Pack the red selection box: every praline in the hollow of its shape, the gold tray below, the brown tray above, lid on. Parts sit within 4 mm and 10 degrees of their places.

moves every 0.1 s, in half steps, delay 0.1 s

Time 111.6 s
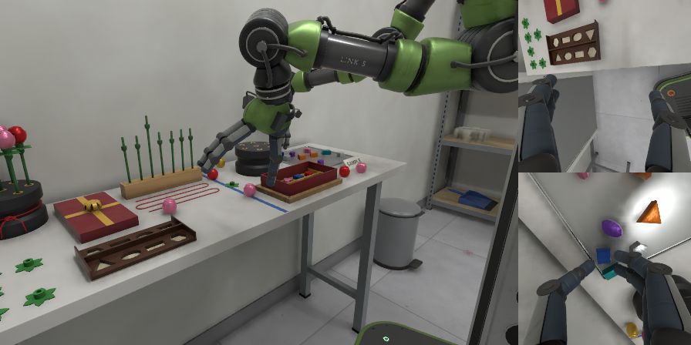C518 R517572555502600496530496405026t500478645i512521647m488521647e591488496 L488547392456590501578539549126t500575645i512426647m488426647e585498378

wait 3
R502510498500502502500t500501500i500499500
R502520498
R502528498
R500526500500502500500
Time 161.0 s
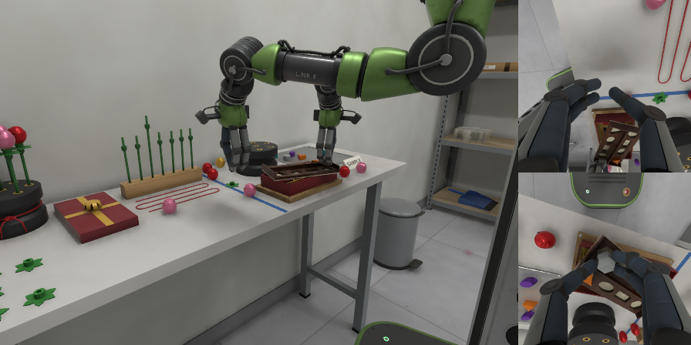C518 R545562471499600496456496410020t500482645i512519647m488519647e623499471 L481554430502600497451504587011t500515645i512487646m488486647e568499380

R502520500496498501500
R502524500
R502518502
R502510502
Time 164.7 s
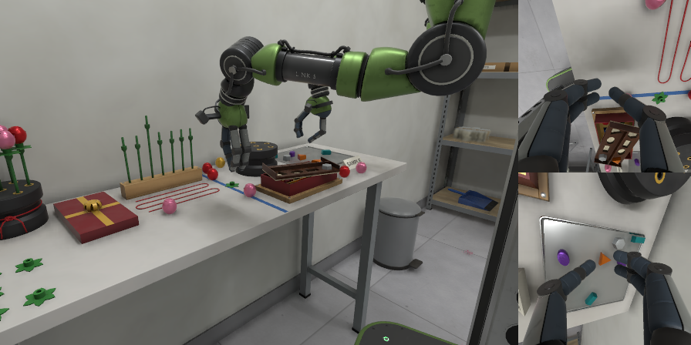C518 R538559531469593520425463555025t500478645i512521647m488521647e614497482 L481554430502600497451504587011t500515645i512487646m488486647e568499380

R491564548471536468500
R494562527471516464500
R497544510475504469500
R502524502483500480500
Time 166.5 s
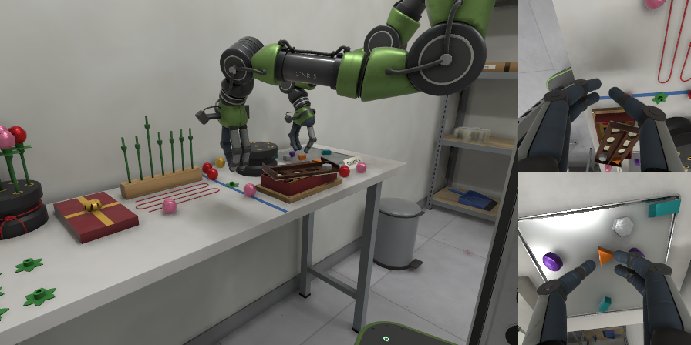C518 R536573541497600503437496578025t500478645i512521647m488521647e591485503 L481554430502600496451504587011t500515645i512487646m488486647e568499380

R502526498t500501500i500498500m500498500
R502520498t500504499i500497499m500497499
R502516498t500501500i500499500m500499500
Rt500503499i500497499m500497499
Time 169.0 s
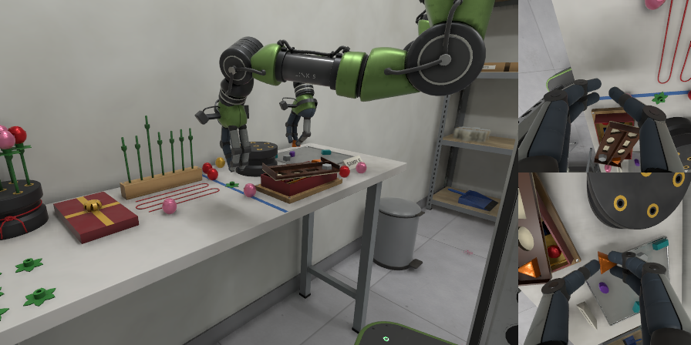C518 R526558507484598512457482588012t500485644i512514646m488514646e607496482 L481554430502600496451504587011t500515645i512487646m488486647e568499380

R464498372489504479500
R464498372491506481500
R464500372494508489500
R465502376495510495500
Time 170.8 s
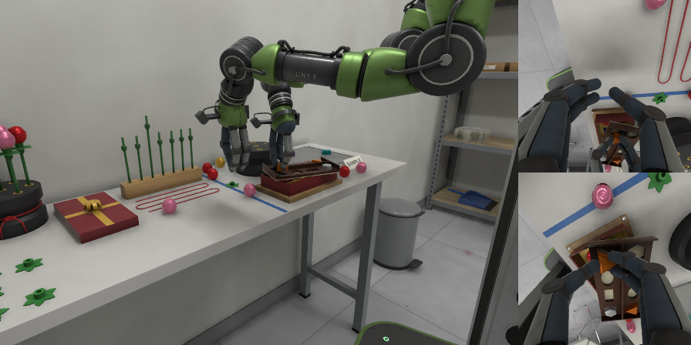C518 R511563459499600504467496594012t500485644i512514646m488514646e591491473 L481554430502600497451504587011t500515645i512487646m488486647e568499380

R504512501
R504512501
R502510500
hold
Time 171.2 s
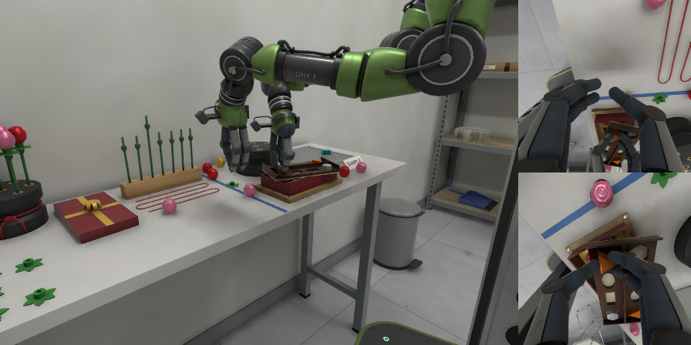C518 R512565459500600502469498595012t500485644i512514646m488514646e591491473 L481554430502600497451504587011t500515645i512487646m488486647e568499380

R502502500
hold
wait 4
Rt500502500i500499500
Rt500501500i500499500m500499500
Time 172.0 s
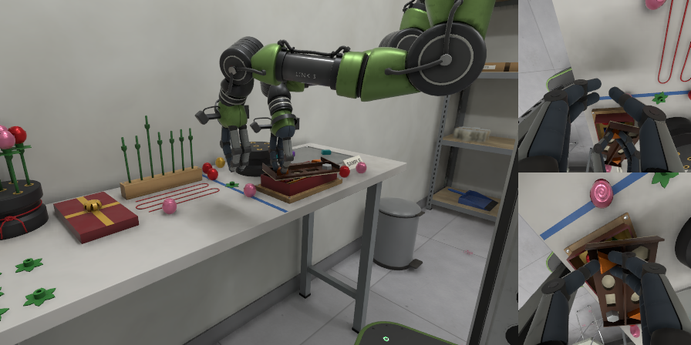C518 R511566459500600502469498595012t500485644i512514646m488514646e591491473 L481554430502600497451504587011t500515645i512487646m488486647e568499380

Rt500498500i500502500m500502500
Rt500498500i500502500
Rm500502500
Ri500502500m500502500
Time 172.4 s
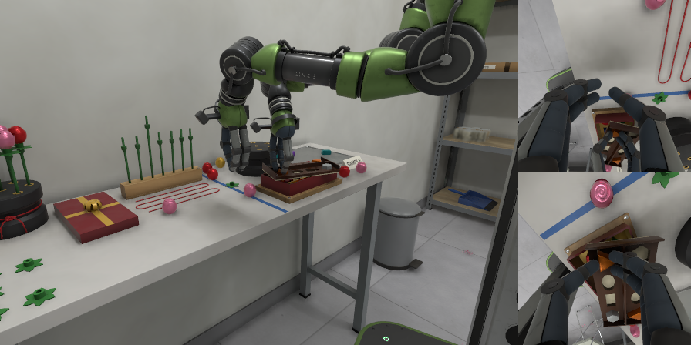C518 R511566459500600502469498595015t500483645i512515646m488516646e591491473 L481554430502600497451504587011t500515645i512487646m488486647e568499380

R502490500t500498500i500502500m500502500
R502476500i500502500
R507464509500504500500t500498500i500502500
R518460528500510500500t500499501
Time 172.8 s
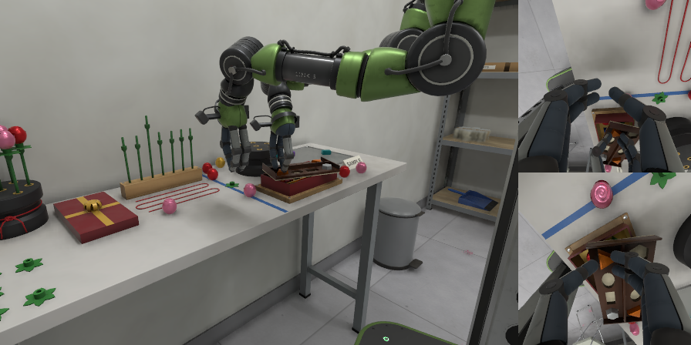C518 R511564459500600502469498595019t500482645i512517646m488518646e591491473 L481554430502600497451504587011t500515645i512487646m488486647e568499380

R534466554500518500500t500499501m500501500
R550476582500528500500
R563486602502536500500
R570494611502540500500
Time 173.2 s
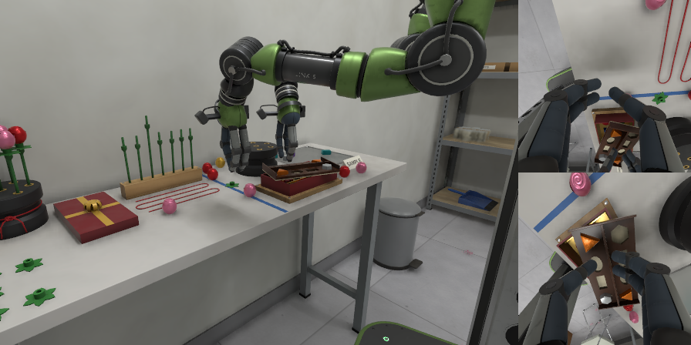C518 R517558469500600502481498598021t500480646i512518646m488518646e598494475 L481554429502600497451504587011t500515645i512487646m488486647e568499380

R570498613502540500500
R570500613502540500500
R568500614502540500500
R568498614502542500500
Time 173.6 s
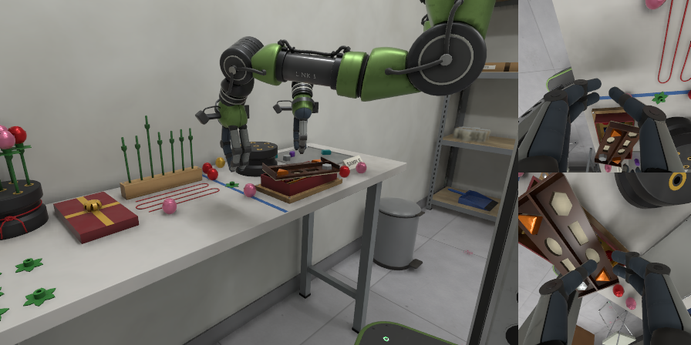C518 R529558488500600502505498600021t500480646i512518646m488519646e611497478 L481554430502600497451504587011t500515645i512487646m488486647e568499380

R568500614502542500500
R570500613502542500500
R568508610502538500500
R563522602504536499500
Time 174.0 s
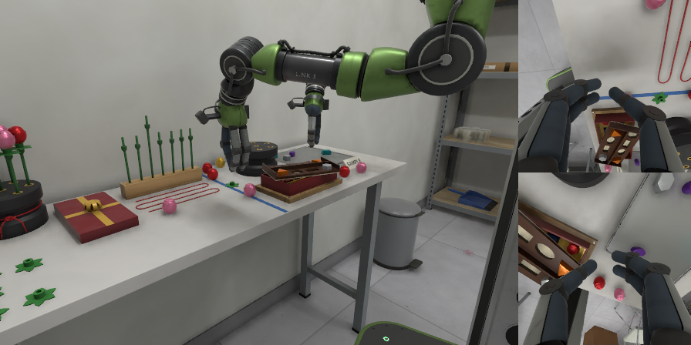C518 R541558508501600502530498595021t500480646i512518646m488519646e619498478 L481554430502600497451504587011t500515645i512487646m488486647e568499380

R550542584504530499500
R537562560502522500500
R523568535502514500500
R513558518
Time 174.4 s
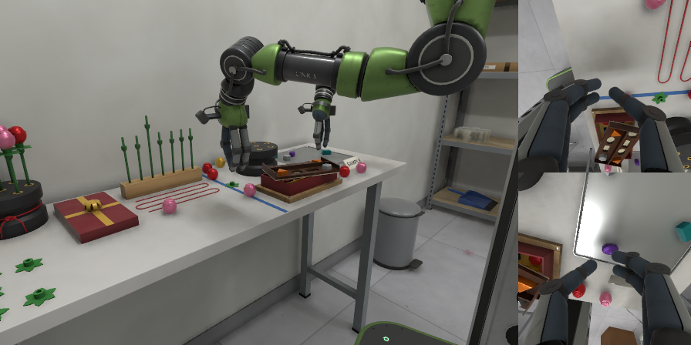C518 R550566522501600503545497589021t500480646i512518646m488519646e622499479 L481554430502600496451504587011t500515645i512487646m488486647e568499380

R505538507
hold
hold
hold
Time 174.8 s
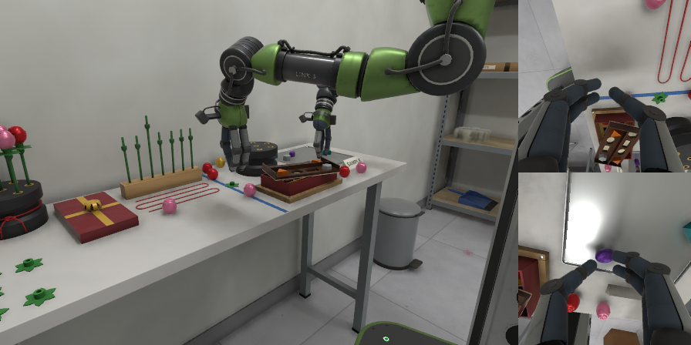C518 R551572523502600503547496588021t500480646i512518646m488519646e621499480 L481554430502600496451504587011t500515645i512487646m488486647e568499380

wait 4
R502510498t500495500i500505500m500505500
R502522498
R502528498
R502528500
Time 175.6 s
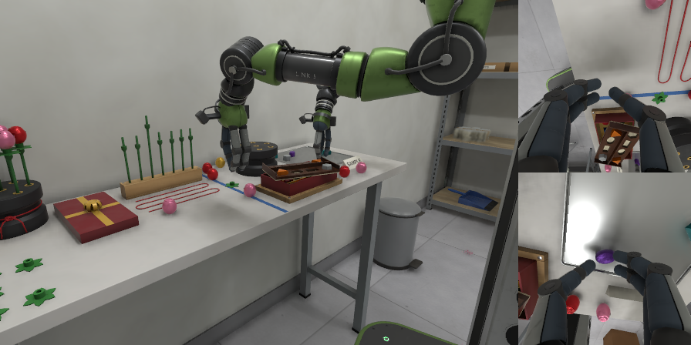C518 R551574523502600504547496588027t500477646i512521646m488522646e621498480 L481554430502600496451504587011t500515645i512487646m488486647e568499380

R502522500
R502518500
hold
hold
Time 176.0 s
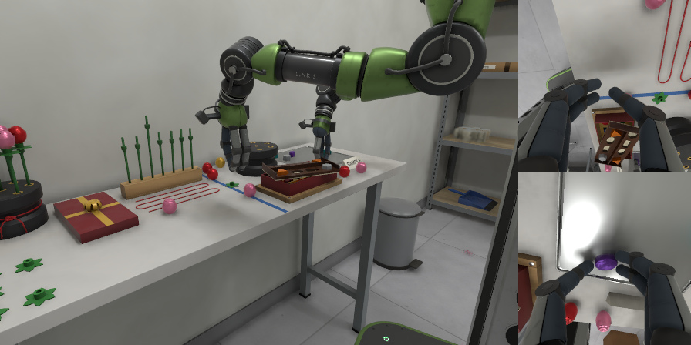C518 R551579523502600504547496588031t500475646i512523646m488524646e620498481 L481554430502600496451504587011t500515645i512487646m488486647e568499380

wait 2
Rt500505500i500496500m500495500
hold
Rt500505500
Rt500502499i500499500m500499500
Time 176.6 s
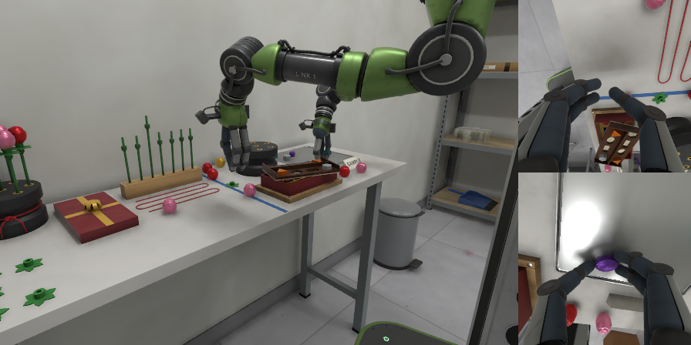C518 R551579523502600504547496588026t500478646i512521646m488521647e620498481 L481554430502600496451504587011t500515645i512487646m488486647e568499380

R502500498500500498500t500505498i500497499m500497499
Rt500506498
R502492500t500506498i500496499m500495499
R502478500
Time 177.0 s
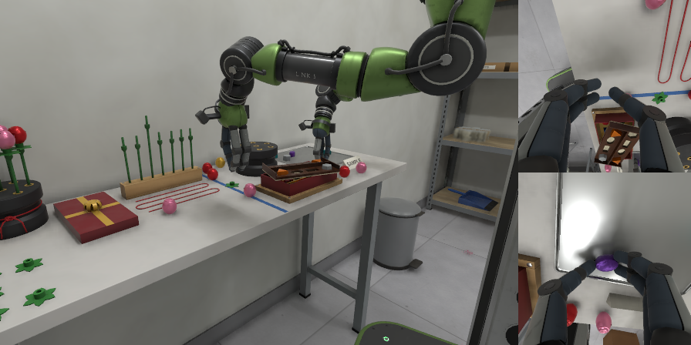C518 R551579523503600503547496588025t500479645i512521646m488521647e620498481 L481554430502600496451504587011t500515645i512487646m488486647e568499380

R500458498i500495499
R499438494500502500500
R494422483500508502500
R485412466500518502500
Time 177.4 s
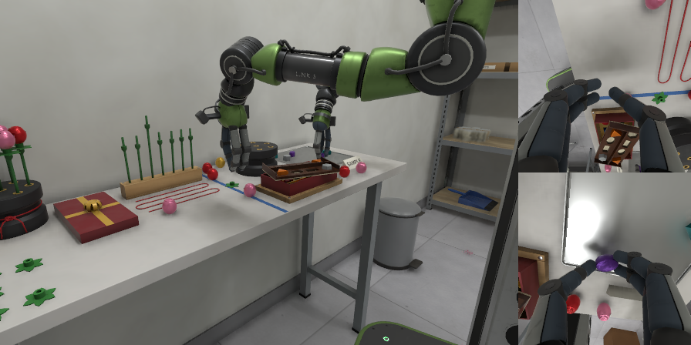C518 R551572523503600503548496588024t500480645i512521646m488520647e621498480 L481554430502600496451504587011t500515645i512487646m488486647e568499380

R473420439500530500500
R460444415500540500500
R451470396498548500500
R448488388498554502500
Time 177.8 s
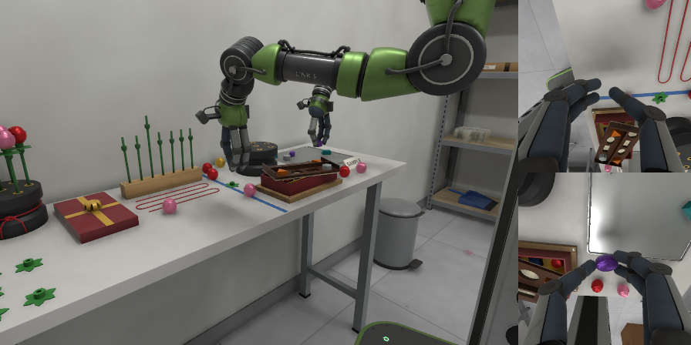C518 R544559510503600503566495575024t500480645i512521646m488520647e626499474 L481554430502600496451504587011t500515645i512487646m488486647e568499380

R448496386498556502500
R448498386500556502500
R451504392500552502500
R454510401500548502500
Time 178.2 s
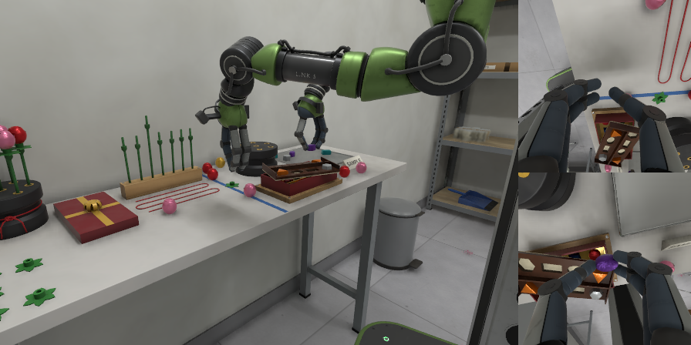C518 R536559493504600503584495553024t500480645i512521646m488520647e630499472 L481554430502600496451504587011t500515645i512487646m488486647e568499380

R465516422498538502500
R477520449498524502500
R490518473498512500500
R497512490
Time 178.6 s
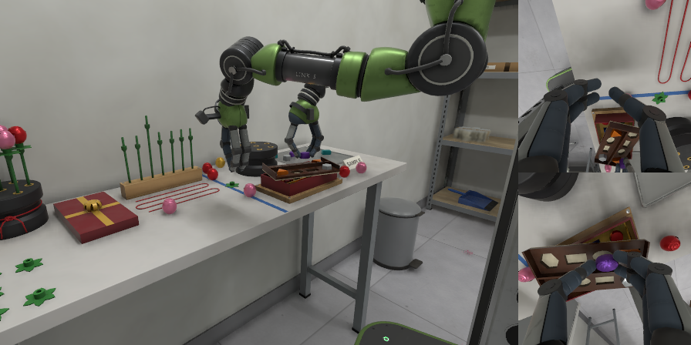C518 R529562480504600501594496534024t500480645i512521646m488520647e629499473 L481554430502600496451504587011t500515645i512487646m488486647e568499380

hold
R502500500500500502500
hold
hold
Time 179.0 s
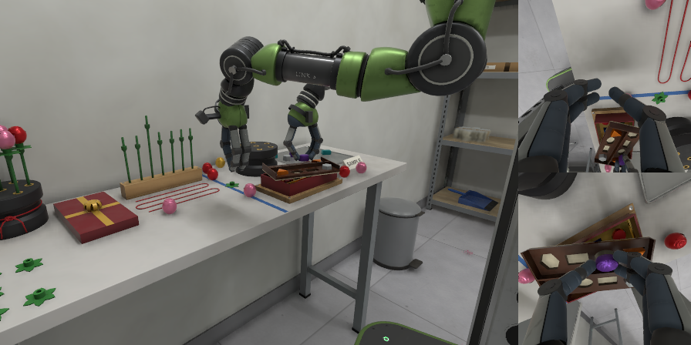C518 R529563480504600501594496534024t500480645i512521646m488520647e629499473 L481554430502600496451504587011t500515645i512487646m488486647e568499380

hold
hold
R502506500500504500500
R502512500500506502500
R502516500
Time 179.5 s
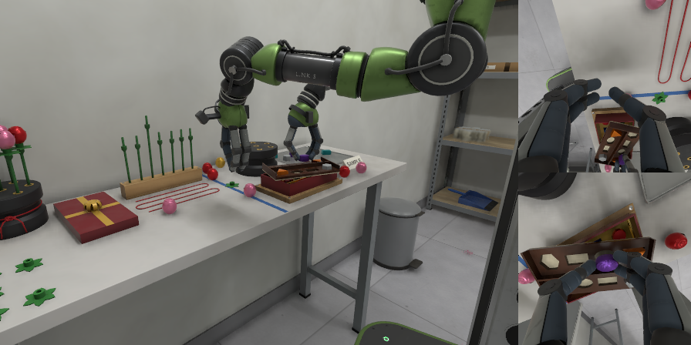C518 R529564480503600501595496532024t500480645i512521646m488520647e629499472 L481554430502600496451504587011t500515645i512487646m488486647e568499380

R502516500500504502500
R502514500
R500510500
hold
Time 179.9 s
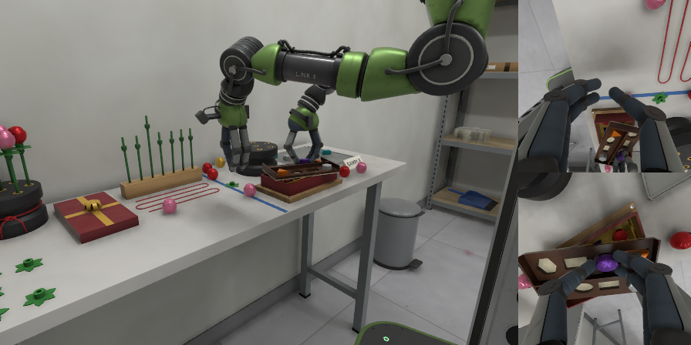C518 R529566480503600501595497531024t500480645i512521646m488520647e629499472 L481554430502600496451504587011t500515645i512487646m488486647e568499380

hold
hold
Rt500504499m500495498
hold
hold
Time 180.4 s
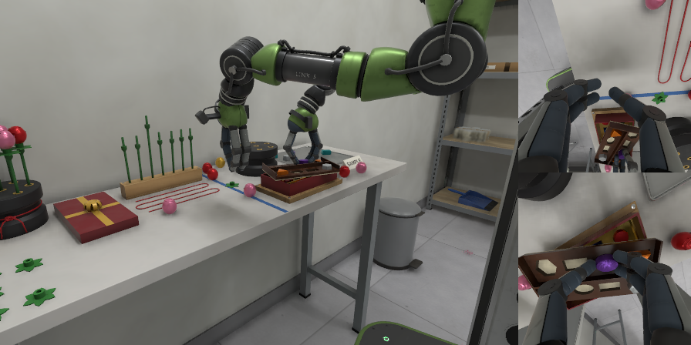C518 R529566480503600501595497531024t500479645i512520646m488520647e629499472 L481554430502600496451504587011t500515645i512487646m488486647e568499380

hold
Rt500502499i500498499m500498499
Rt500501500i500501500m500500501
Rt500499500i500502500m500502500
Rt500497500i500503500m500503500
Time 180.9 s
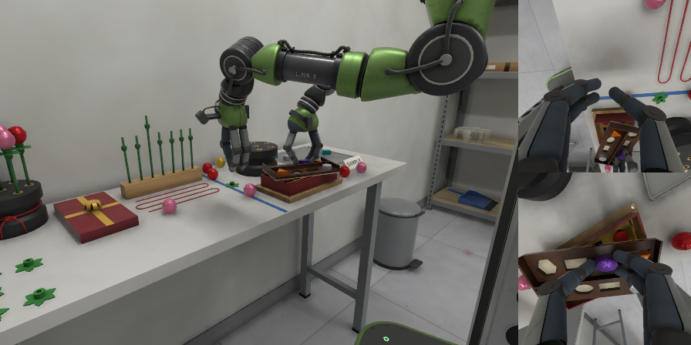C518 R529566480503600501595497531025t500479645i512521646m488520646e629499472 L481554430502600496451504587011t500515645i512487646m488486647e568499380

Ri500503500
Rm500502500
Ri500501500
Rt500499500
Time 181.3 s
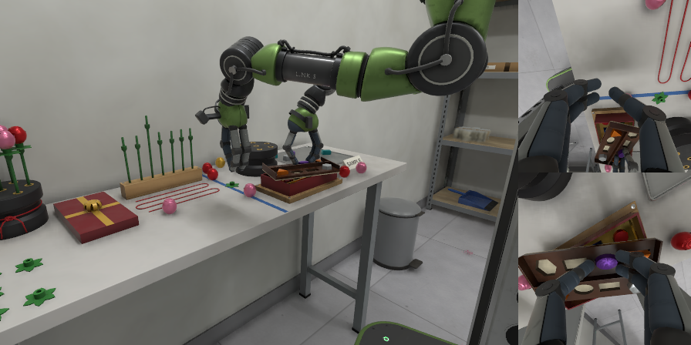C518 R529566480503600501595497531031t500476645i512524647m488523647e629499472 L481554430502600496451504587011t500515645i512487646m488486647e568499380

R502492500
R502478500
R507466509
R514460526500502500500
R526466555500504500500
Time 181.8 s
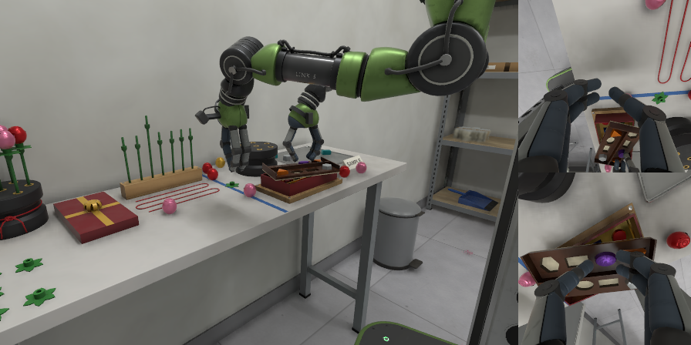C518 R529563481503600501595497531032t500475645i512524647m488524647e630499472 L481554430502600496451504587011t500515645i512487646m488486647e568499380

R536476586500508500500t500499500
R545486607500510500500
R551494618500510500500
R551496620500510500500m500501500
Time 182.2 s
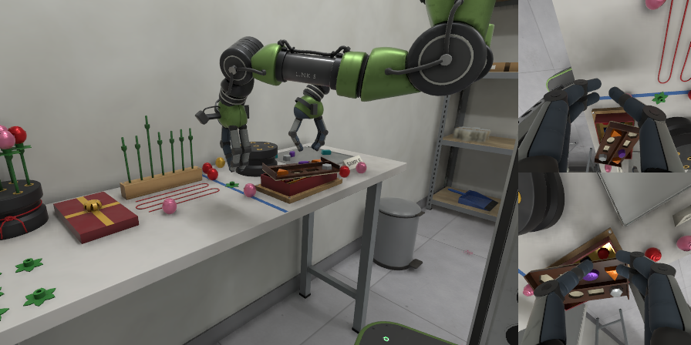C518 R535559495503600501596497526032t500474645i512524647m488524647e632499471 L481554430502600497451504587011t500515645i512487646m488486647e568499380

R551498622502512498500
R553498622502512498500
R553500622502510498500
R553500622502510500500
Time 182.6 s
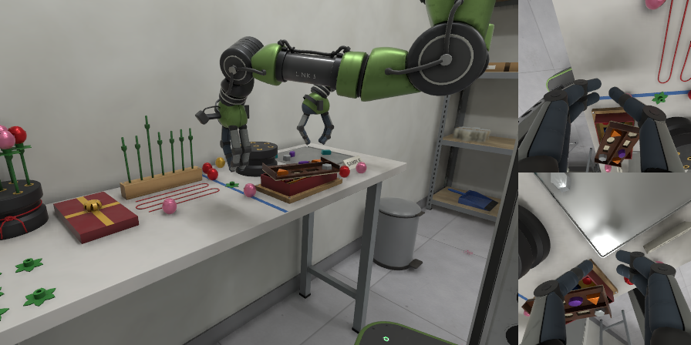C518 R544559516503600500598497520033t500474645i512524647m488524647e632499471 L481554430502600497451504587011t500515645i512487646m488486647e568499380

R551500620502510500500
R551498620502512500500
R551500620500512498500
R549508616500510498500
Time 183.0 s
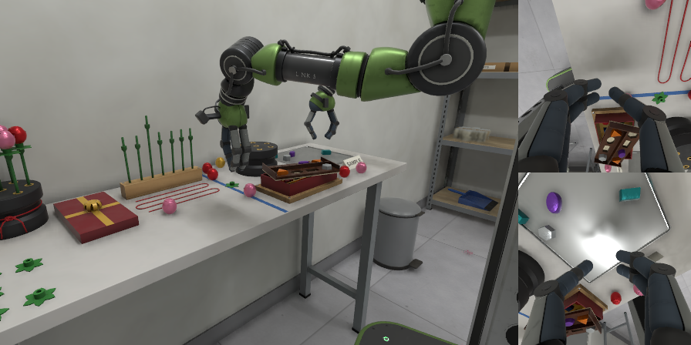C518 R554559537503600500599497513033t500474645i512524647m488524647e628499474 L481554430502600497451504587011t500515645i512487646m488486647e568499380

R547520608500510498500
R541538591502508498500
R530556569
R520560542502504500500
